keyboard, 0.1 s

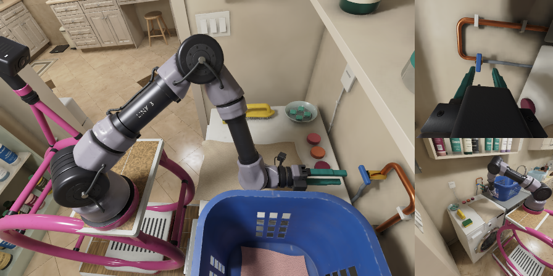R 312 604 315, 100 0 -9, 0 100 0, 40. Camera 1639, -10 76 64, 99 13 0

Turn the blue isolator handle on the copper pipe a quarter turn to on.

> d10 r4
